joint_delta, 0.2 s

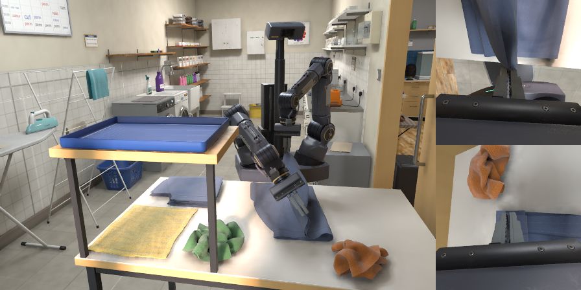R joints 3 61 13 49 -2 37 6, 772 -105 895, 55 45 -71, -2 -84 -54, 4. L joints -63 30 -21 98 -4 67 29, 340 -50 974, 0 0 -100, -28 -96 0, 3. Torso joints 441. Base. Camera 1790 -434 1415, -96 5 -27, 6 100 -3

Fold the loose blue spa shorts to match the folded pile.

R457506461477482509545497 L518464490502484528473497 B500500500
